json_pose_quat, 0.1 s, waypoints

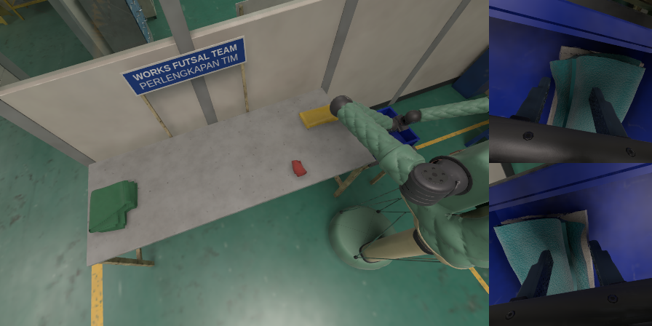R 601 -346 762, 31 0 -95, -95 0 -31, 48. L 601 -178 760, 31 0 -95, 95 0 31, 52. Base. Camera 0 905 2160, 46 -7 -88, -33 -94 -9
{"right": {"position": [0.601, -0.346, 0.762], "rotation": [0.111, -0.697, 0.700, -0.109], "gripper": 0.048}, "left": {"position": [0.601, -0.178, 0.760], "rotation": [0.109, 0.698, 0.699, 0.110], "gripper": 0.052}, "base": [0.000, 0.000, 0.000]}

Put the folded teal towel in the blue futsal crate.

{"right": {"position": [0.594, -0.346, 0.766], "rotation": [0.109, -0.697, 0.700, -0.109], "gripper": 0.054}, "left": {"position": [0.593, -0.178, 0.765], "rotation": [0.110, 0.700, 0.697, 0.110], "gripper": 0.056}, "base": [0.000, -0.001, 0.000]}
